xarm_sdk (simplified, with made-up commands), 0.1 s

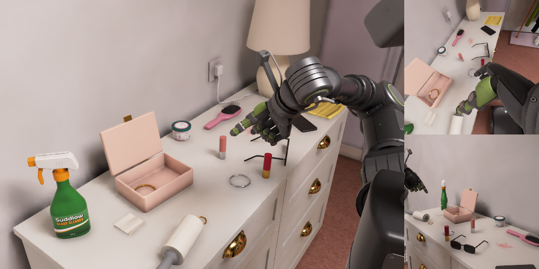R 368 -231 252, 70 20 -68, -17 -88 -44, 61, tips 16 -2 113, 17 100 109, 6 50 71, -12 46 64, -26 44 58. Camera 189 468 652, 33 -80 -50, -92 -38 1
arm.set_servo_cartesian([368.1, -230.8, 252.5, -147.2, -35.9, -31.7])
arm.set_gripper_position(620)
arm.move_thumb(16.1, -1.9, 113.3)
arm.move_index(17.3, 100.0, 108.6)
arm.move_middle(6.2, 50.3, 71.1)
arm.move_ring(-12.0, 46.0, 63.6)
arm.move_little(-26.1, 44.1, 57.8)

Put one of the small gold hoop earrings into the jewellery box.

arm.set_servo_cartesian([368.2, -230.9, 229.6, -147.2, -36.0, -31.7])
arm.set_gripper_position(622)
arm.move_index(18.0, 100.2, 108.6)
arm.move_ring(-12.1, 46.0, 63.3)
arm.move_little(-26.0, 44.2, 57.7)
